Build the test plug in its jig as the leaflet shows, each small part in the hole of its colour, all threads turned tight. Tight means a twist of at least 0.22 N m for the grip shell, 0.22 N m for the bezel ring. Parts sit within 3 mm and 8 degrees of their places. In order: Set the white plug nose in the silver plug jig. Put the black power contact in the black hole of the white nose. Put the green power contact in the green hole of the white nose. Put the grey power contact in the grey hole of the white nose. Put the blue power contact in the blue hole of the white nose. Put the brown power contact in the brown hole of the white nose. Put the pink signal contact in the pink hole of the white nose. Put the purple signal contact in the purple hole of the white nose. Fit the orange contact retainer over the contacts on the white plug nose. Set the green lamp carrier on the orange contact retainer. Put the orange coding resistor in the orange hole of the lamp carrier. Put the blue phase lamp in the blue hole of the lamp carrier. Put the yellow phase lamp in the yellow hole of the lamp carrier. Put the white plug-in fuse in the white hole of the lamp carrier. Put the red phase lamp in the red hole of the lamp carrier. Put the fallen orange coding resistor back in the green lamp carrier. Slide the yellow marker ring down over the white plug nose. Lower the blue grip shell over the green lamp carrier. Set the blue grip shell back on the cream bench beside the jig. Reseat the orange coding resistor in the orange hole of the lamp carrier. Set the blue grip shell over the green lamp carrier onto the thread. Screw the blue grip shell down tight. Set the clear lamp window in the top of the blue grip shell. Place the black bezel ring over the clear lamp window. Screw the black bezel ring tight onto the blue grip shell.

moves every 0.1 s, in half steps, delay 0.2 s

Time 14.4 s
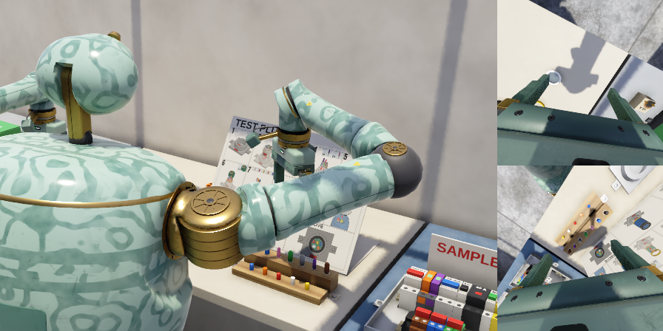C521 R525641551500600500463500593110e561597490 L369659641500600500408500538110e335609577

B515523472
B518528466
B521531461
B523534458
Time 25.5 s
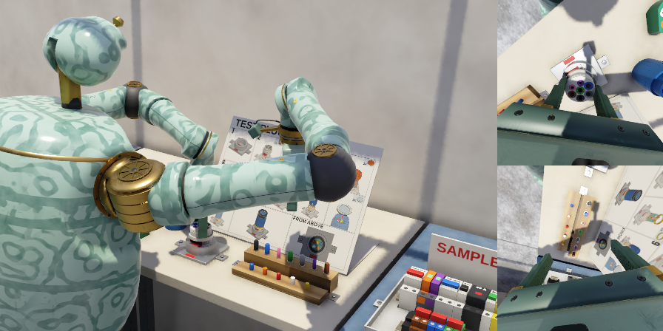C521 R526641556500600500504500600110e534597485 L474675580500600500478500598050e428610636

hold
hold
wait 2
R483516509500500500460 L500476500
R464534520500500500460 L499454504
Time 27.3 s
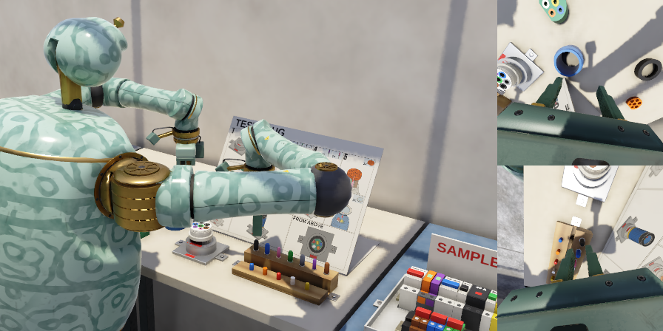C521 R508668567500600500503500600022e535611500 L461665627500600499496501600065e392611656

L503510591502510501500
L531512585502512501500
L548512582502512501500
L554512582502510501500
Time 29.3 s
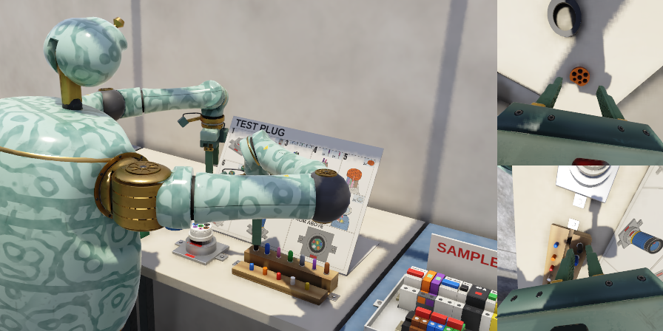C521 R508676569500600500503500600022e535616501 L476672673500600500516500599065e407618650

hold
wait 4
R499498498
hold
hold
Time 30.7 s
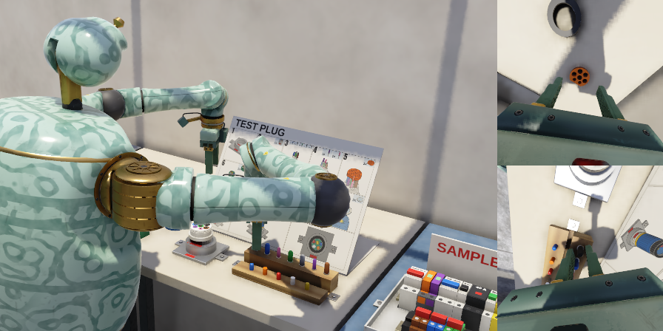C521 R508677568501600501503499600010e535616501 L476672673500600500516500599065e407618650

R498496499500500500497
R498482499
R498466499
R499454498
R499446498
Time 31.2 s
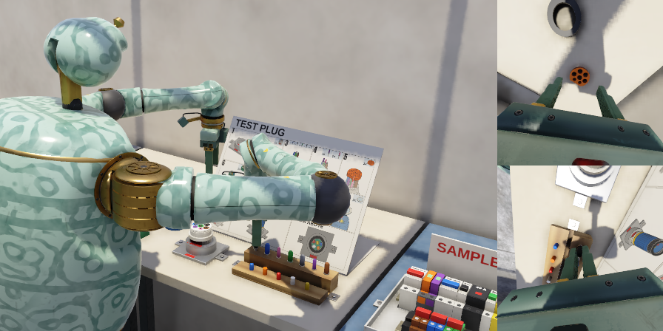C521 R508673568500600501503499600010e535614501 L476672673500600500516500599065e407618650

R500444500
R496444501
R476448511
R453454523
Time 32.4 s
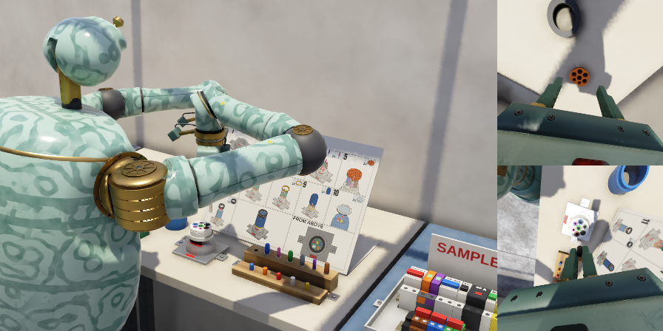C521 R479654583501600500503500600010e526604528 L476672674500600500516500599065e407618650

R498518499
hold
hold
R501498498
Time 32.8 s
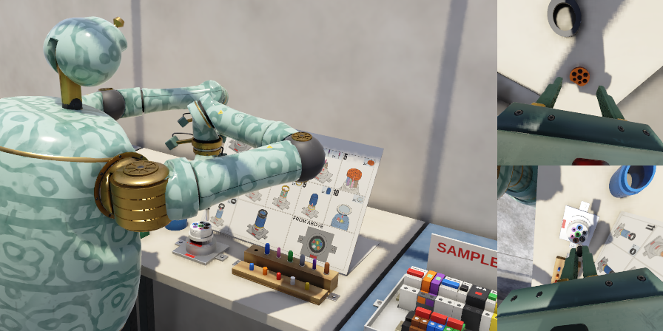C521 R479658583500600500503500600010e526607529 L476672673500600500516500599065e407618650

hold
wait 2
R499506502499500502500
R498512506
R498514506501500502500
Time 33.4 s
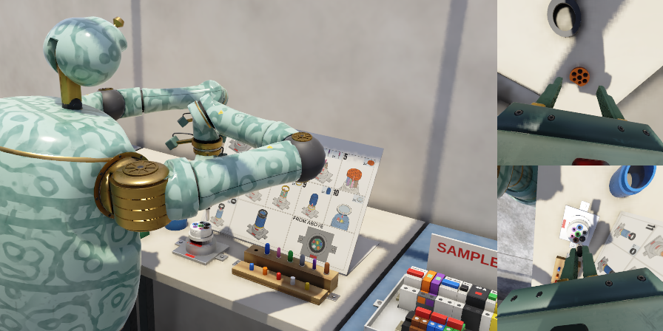C521 R479658583500600500503500600010e526607528 L476672673500600500516500599065e407618650

R499512504501500502500
R499510502
R498508501
R498504499
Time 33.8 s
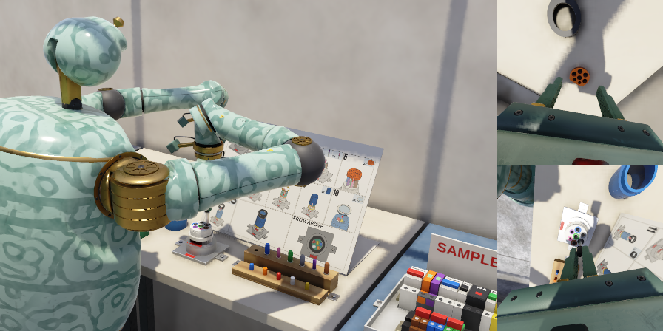C521 R479661584498600500503500600010e526609529 L476672673500600500516500599065e407618650

hold
hold
R500514500
R500528500
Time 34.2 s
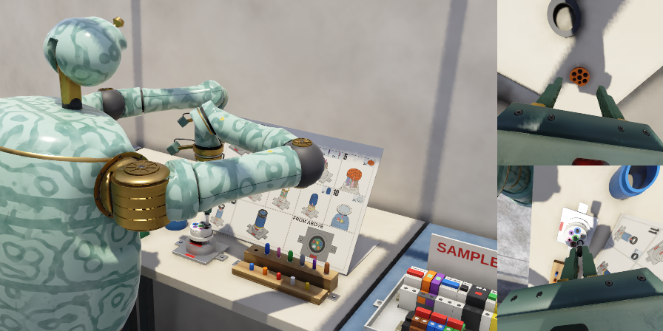C521 R479662584498600500503500600010e526610529 L476672673500600500516500599065e407618650

R498530499
R498528499
R498516499
R500504500500500500508
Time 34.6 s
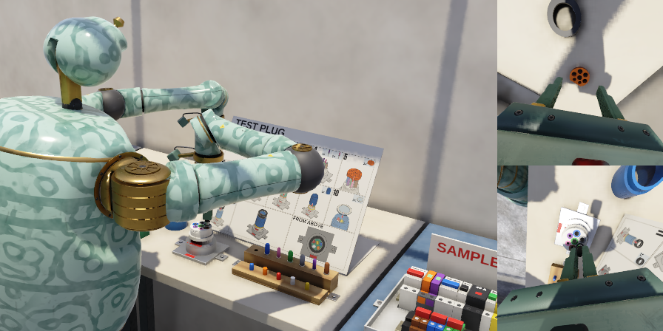C521 R479669584498600500503500600010e526613529 L476672673500600500516500599065e407618650

hold
hold
hold
hold
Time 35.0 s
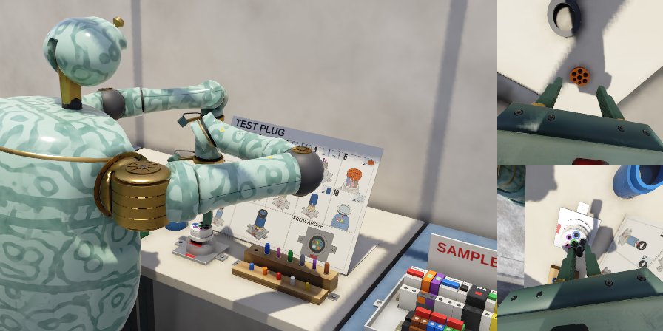C521 R479669584498600500503500600018e526614529 L476672673500600500516500599065e407618650

hold
R499476498
R504456495500500500504
R526458483
R552472466
R572490455e529496425
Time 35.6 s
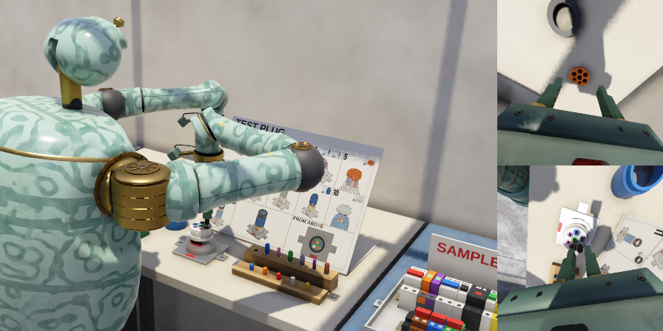C521 R480663583498600500503500600022e528609526 L476672674500600500516500599065e407618650

R580506451501500498500
R583512448
R583514448
R582514450
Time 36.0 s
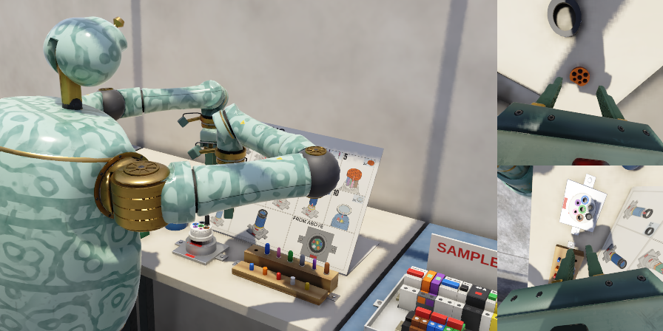C521 R496662574499600501503499600022e534609508 L476672673500600500516500599065e407618650

R582512450
R582512450499500498500
R575514454
R552524466
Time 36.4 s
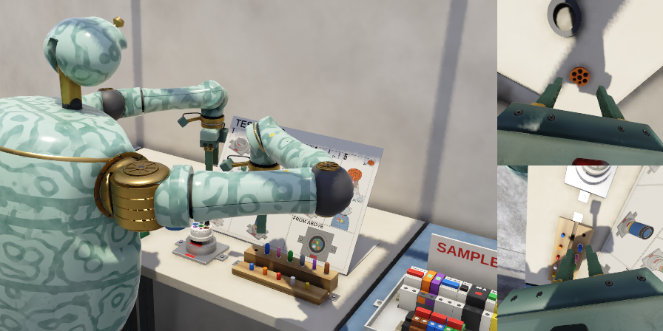C521 R515665563499600501503499600022e535609491 L476672673500600500516500599065e407618650

R531534482501500498500
R513544491
R502544499
R500526500
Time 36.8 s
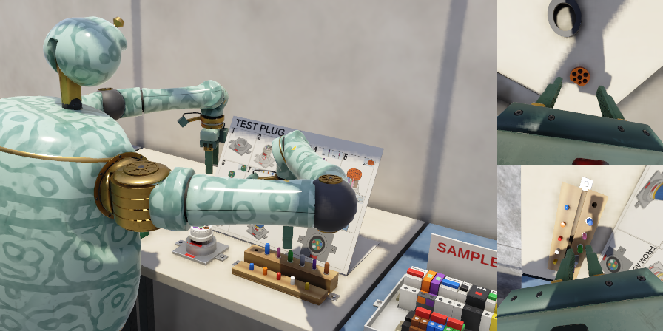C521 R526672556500600501503499600022e535612484 L476672673500600500516500599065e407618650

R498508499
hold
hold
hold
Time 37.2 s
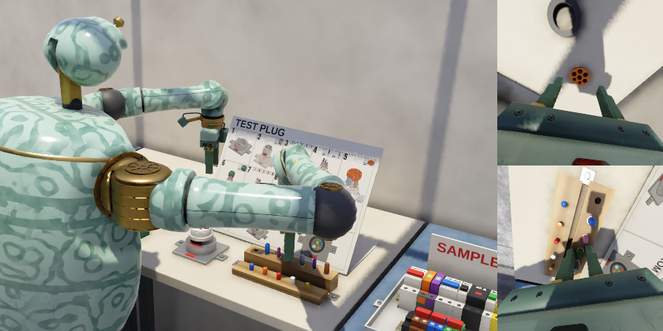C521 R526677556500600500503500600022e535614485 L476672673500600500516500599065e407618650

R500498500500500500486
hold
hold
hold
R498484499500500500497
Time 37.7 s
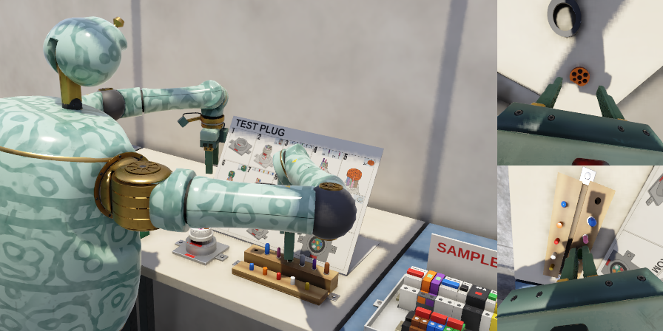C521 R526677556500600500503500600010e535614485 L476672673500600500516500599065e407618650

R499458498
R499434498
R498422499
R486428506
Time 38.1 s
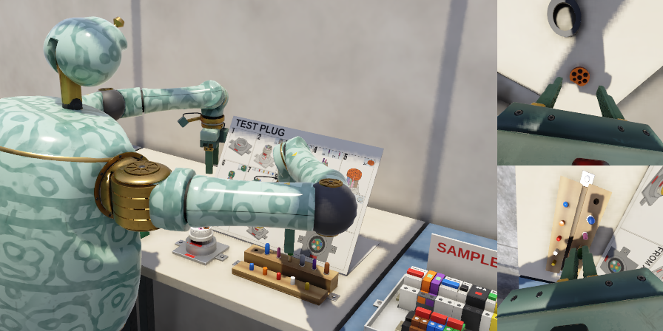C521 R526669556500600500503500600010e535610484 L476672673500600500516500599065e407618650

R463444518
R436458531
R416474541
R404484548
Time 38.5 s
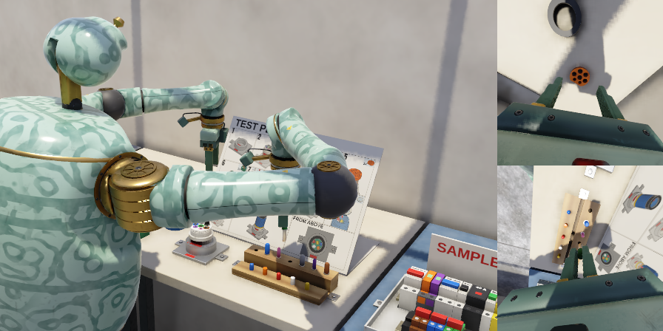C521 R518656560500600501503499600010e535604489 L476672673500600500516500599065e407618650

R404486548
R402486547
R401486549
R403486550e473502596
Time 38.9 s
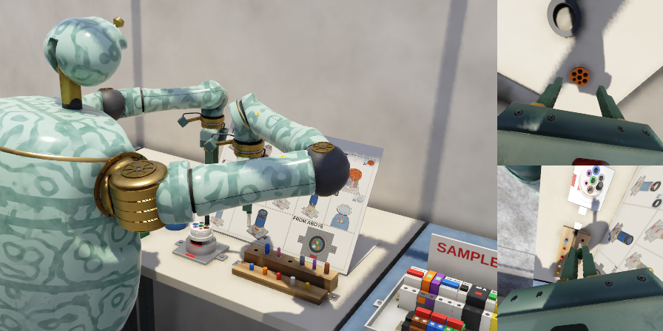C521 R497652571500600500503500600010e533602508 L476672673500600500516500599065e407618650

R406486547e467506593
R424496537
R451516525
R476528511
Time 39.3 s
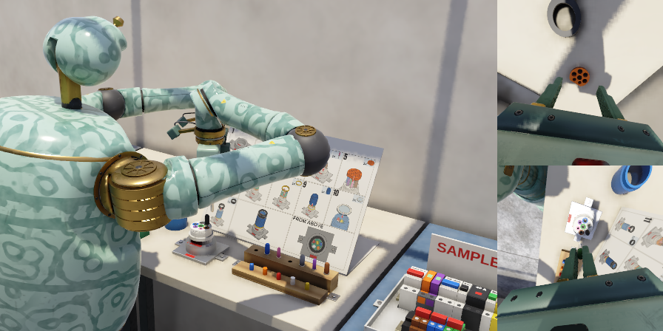C521 R477650581500600500503500600010e526602528 L476672674500600500516500599065e407618650

R493534504
R498534499
R501530498
R500522500
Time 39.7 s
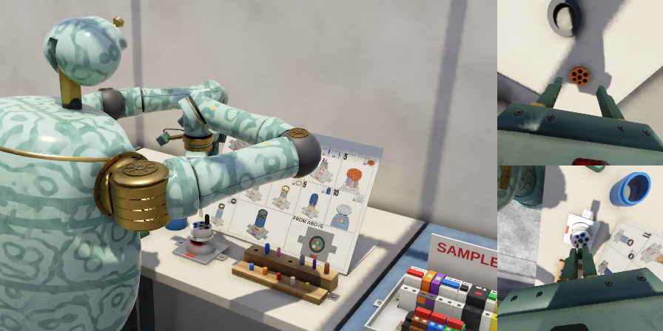C521 R473657582500600500503500600010e525607531 L476672673500600500516500599065e407618650

hold
hold
hold
hold
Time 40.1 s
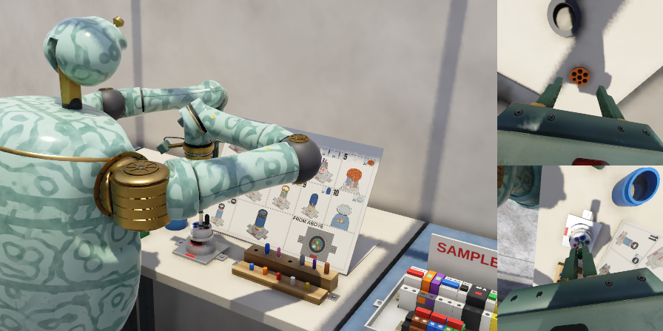C521 R474660582500600501503499600010e525608531 L476672673500600500516500599065e407618650

hold
R500502500
R500504500
R498506499
R498508499
hold
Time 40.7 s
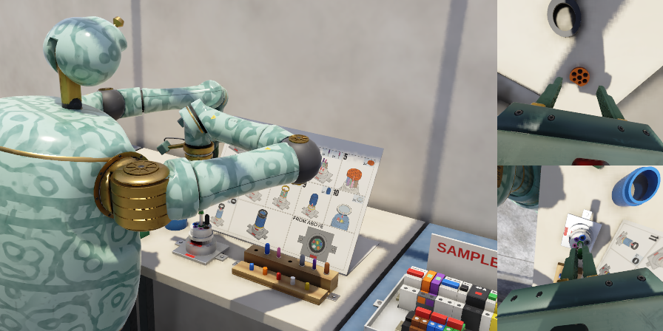C521 R474661583500600501503499600010e525609531 L476672673500600500516500599065e407618650

hold
hold
R501514498
R501528498
R498530499
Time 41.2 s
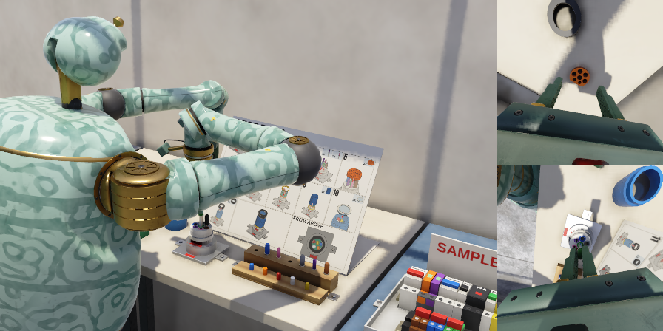C521 R474662583500600501503499600010e525610531 L476672673500600500516500599065e407618650

R498526499
R498516499
R500506500500500500508
hold
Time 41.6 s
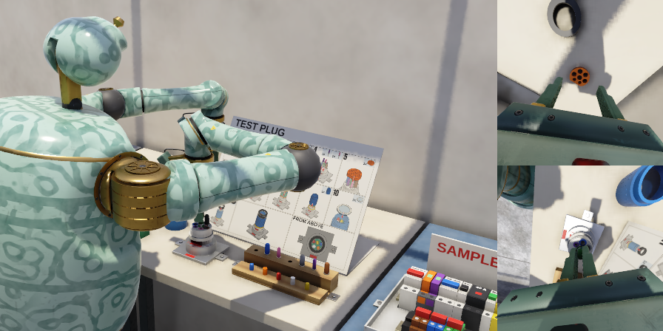C521 R473669582500600501503499600010e525613531 L476672673500600500516500599065e407618650

hold
hold
R499498498
hold
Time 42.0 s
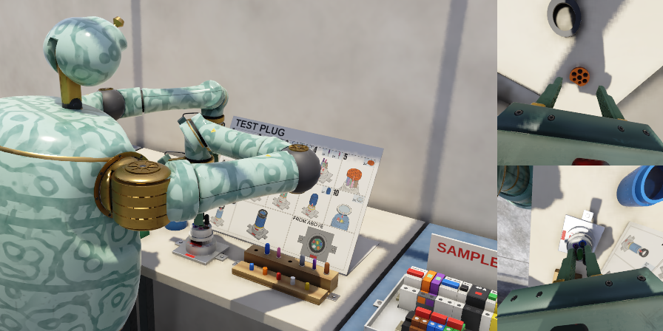C521 R474669583500600501503499600018e525614531 L476672673500600500516500599065e407618650

hold
R500476500
R503456497500502500504
R523458486500514500500
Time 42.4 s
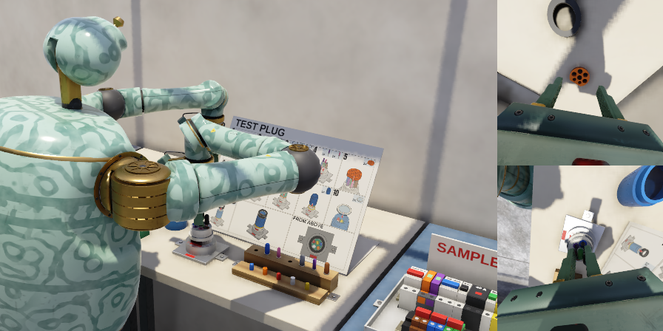C521 R474667583500600501503499600018e525612531 L476672673500600500516500599065e407618650

R548470473500524500500
R565486466500532500500
R572500463500536500500e528512429
R572508463500536500500
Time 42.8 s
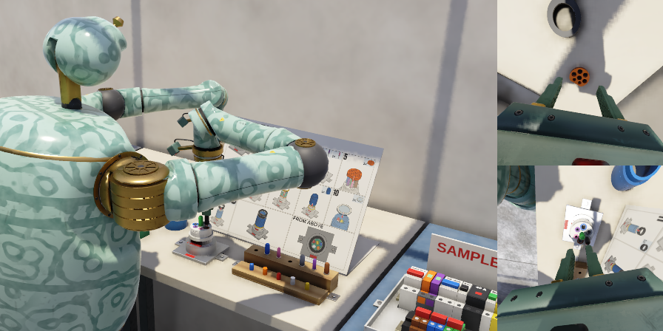C521 R483661578500600501519499598022e530609522 L476672673500600500516500599065e407618650

R571510461498536499500
R570510463499536498500
R572510463501538498500
R572508463500536500500
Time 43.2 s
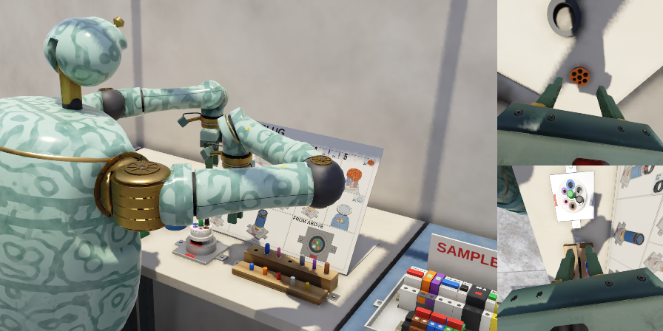C521 R499663570500600501546499589022e534611506 L476672673500600500516500599065e407618650

R572508462498536499500
R572508462498536499500
R569508465501536498500
R569508465501536498500
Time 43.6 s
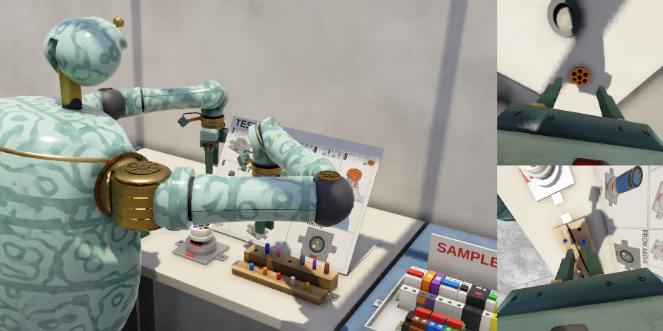C521 R516665561500600500569500572022e535613491 L476672673500600500516500599065e407618650

R569510465501534498500
R554522473500526500500
R532534483500518500500
R515542492
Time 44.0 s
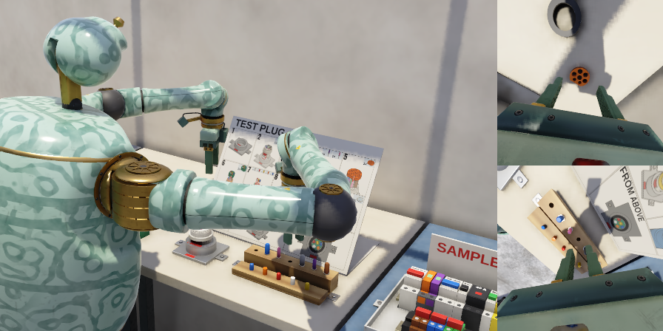C521 R531668554500600501585500553022e534614481 L476672673500600500516500599065e407618650

R503546497
R498530499
hold
hold
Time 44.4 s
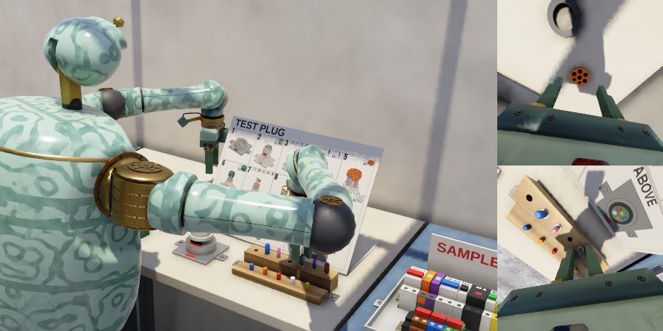C521 R533677553500600501587499550022e534618480 L476672673500600500516500599065e407618650

hold
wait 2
R499498498498502499486
hold
hold
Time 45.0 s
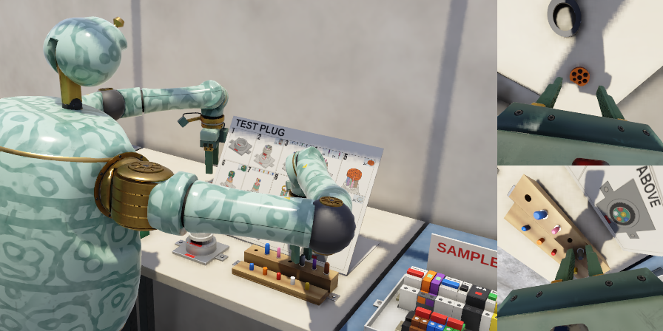C521 R533677553501600500587499549010e534618480 L476672673500600500516500599065e407618650

hold
R498494499500500500497
R498470499
R500444500
R500428500
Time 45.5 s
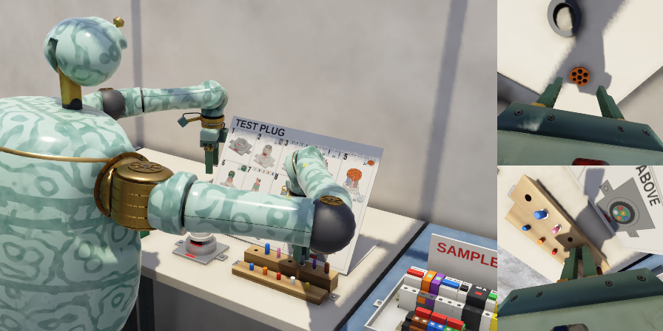C521 R533674553501600500587500549010e534617481 L476672673500600500516500599065e407618650

R494424500
R476436511500498500500
R454452526
R433470540
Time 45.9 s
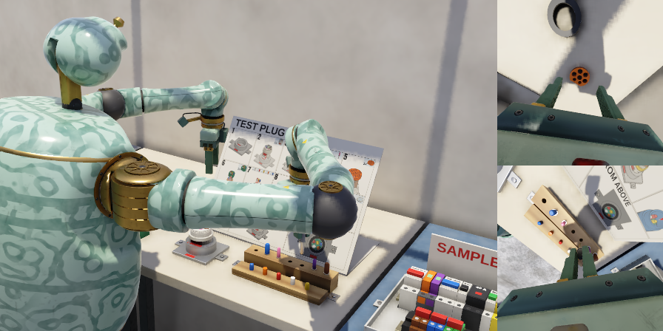C521 R530659554501600500587499550010e535610482 L476672673500600500516500599065e407618650

R416482549
R408488553
R408488553
R408488553
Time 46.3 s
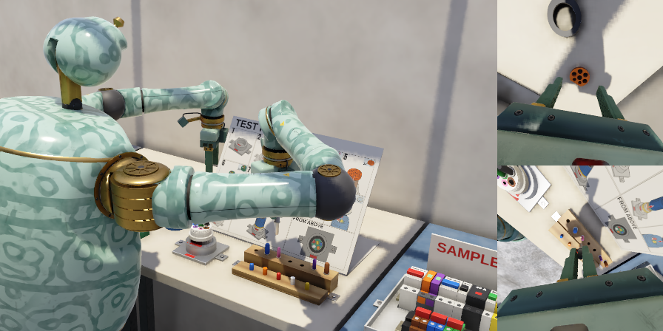C521 R513654564501600500587499550010e535608496 L476672673500600500516500599065e407618650

R408486553e485506591
R410486554
R410488554501500502500
R413488551
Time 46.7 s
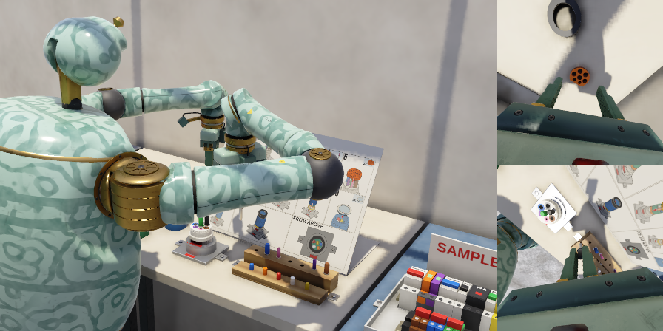C521 R493651576501600500587499550010e531608517 L476672673500600500516500599065e407618650

R421492545
R444506533
R469524520
R488534507
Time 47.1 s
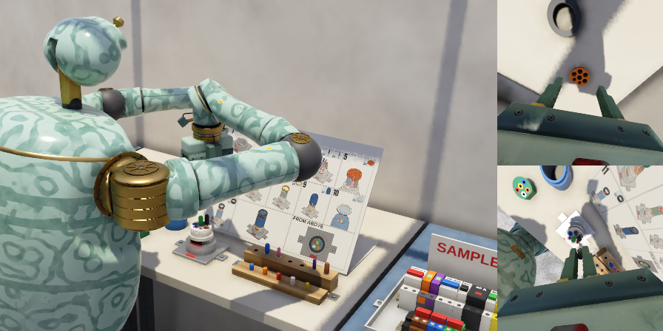C521 R476651586500600500587500550010e524608533 L476672674500600500516500599065e407618650

R498536499
R500532500
R500528500
R500516500
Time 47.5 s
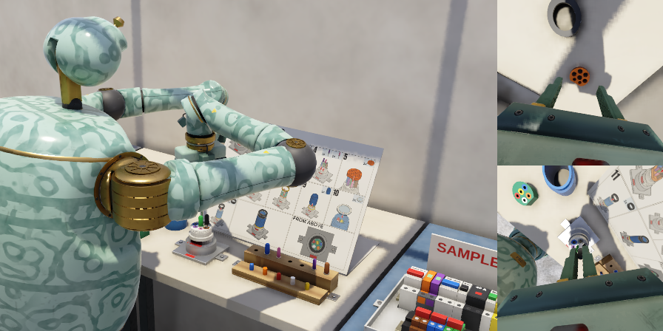C521 R474658587500600500587500550010e523613534 L476672673500600500516500599065e407618650

hold
hold
R499498498
hold
hold
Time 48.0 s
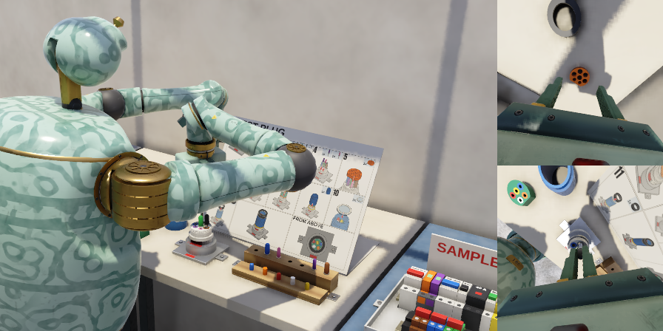C521 R474660587500600501587500550010e523614534 L476672673500600500516500599065e407618650

hold
R499502498
R499506498
R501508498
R501508498
hold
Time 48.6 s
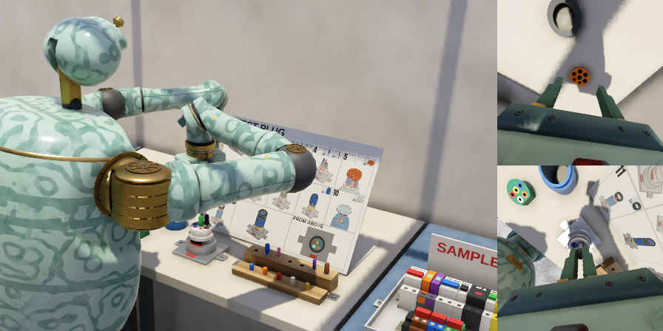C521 R474661587500600501587500550010e523615534 L476672673500600500516500599065e407618650

hold
R498500499
hold
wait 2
R500512500e501518498
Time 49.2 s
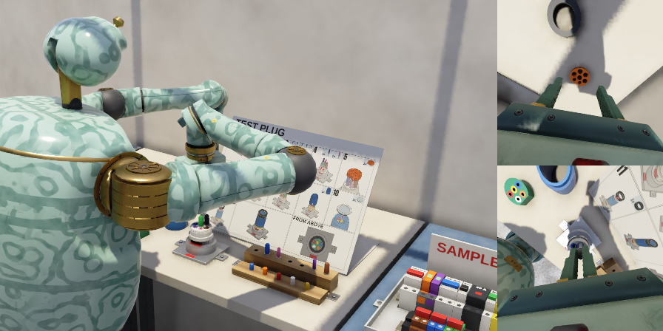C521 R474662587500600501587500550010e523616534 L476672673500600500516500599065e407618650

R500526500
R500532500
R498528499
R498516499
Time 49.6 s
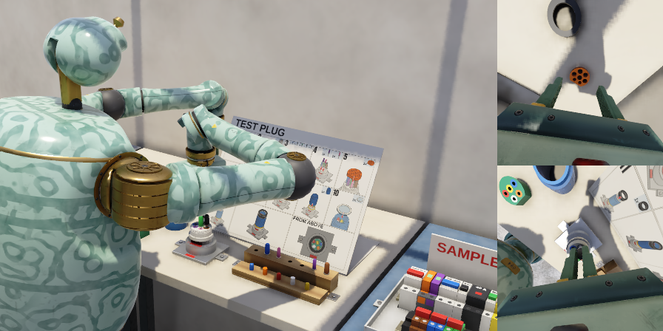C521 R474667587500600500587500550010e523620534 L476672673500600500516500599065e407618650

R499504498502500499508
hold
hold
R500498500
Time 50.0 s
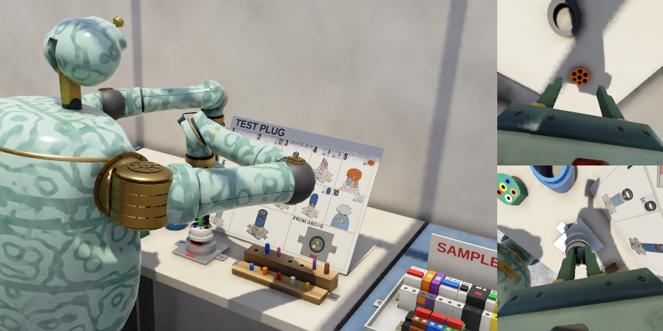C521 R474670587500600501587499550018e523621533 L476672673500600500516500599065e407618650

hold
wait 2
R498476499
R501456498500498500504
R514456488500490500500
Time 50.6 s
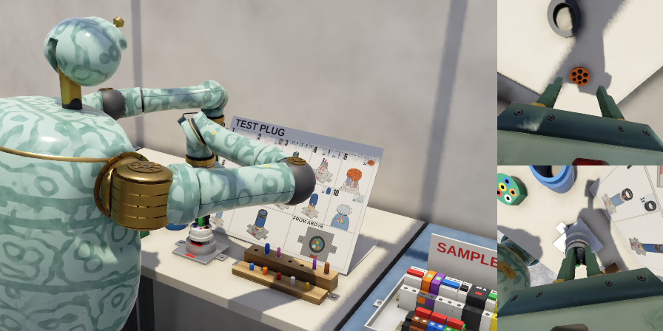C521 R474668587500600502587499550018e523620534 L476672673500600500516500599065e407618650

R532470478498478499500
R542488473498470499500
R546502472500466500500
R547508470500466500500
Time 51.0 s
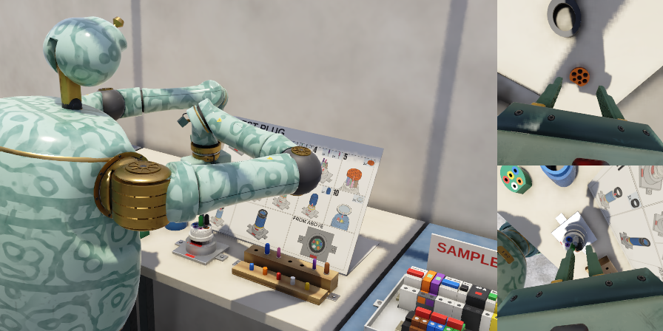C521 R480661583500600501579499562022e527613528 L476672673500600500516500599065e407618650

R547508470500466500500
R545508470498466499500
R545510470498466499500
R546508472500466500500
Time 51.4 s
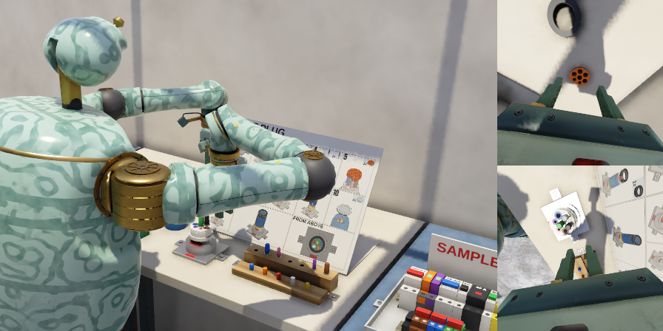C521 R491663577500600501559499581022e531612517 L476672673500600500516500599065e407618650

R547508470500468500500
R547508470499466498500
R545508470499466498500
R544508472500466500500
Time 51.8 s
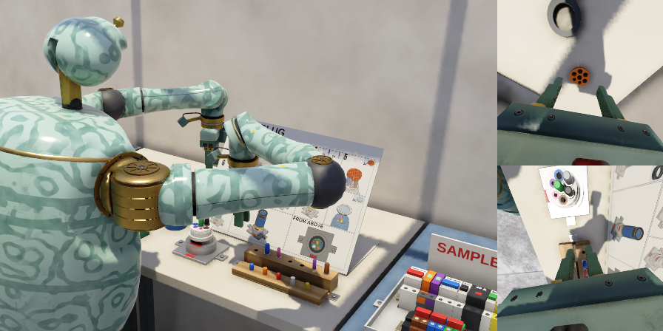C521 R502665571501600501536499593022e534610506 L476672673500600500516500599065e407618650

R544512472500468500500
R537522476498474499500
R524532484500482500500
R511542493500492500500
